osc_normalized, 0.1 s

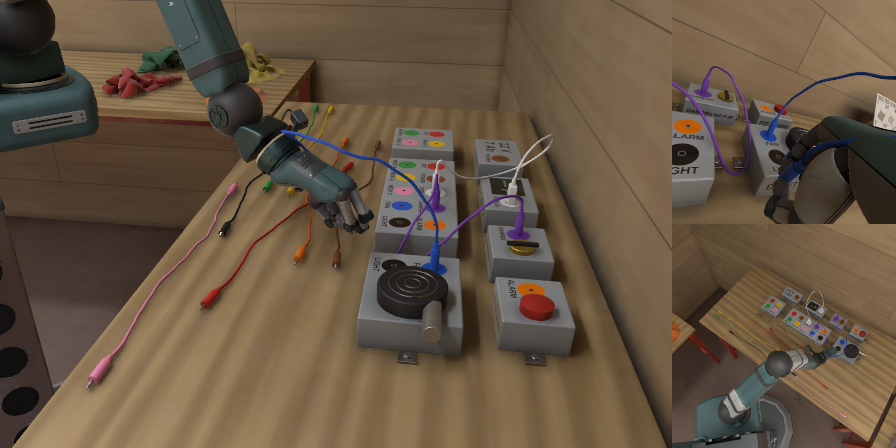R 335 -552 70, 34 -19 -92, 10 -97 23, 0, tips 18 35 106, 19 56 108, 6 45 63. Base. Camera -131 -1153 481, 52 72 -46, 81 -59 0

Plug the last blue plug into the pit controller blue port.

[-0.150, -0.086, -0.004, -0.023, 0.169, 0.064, 1.00, 0.000, 0.000, 0.000, 0.000, 0.000, 0.000, 0.000, 0.000, 0.000, 0.000, 0.000, 0.000]
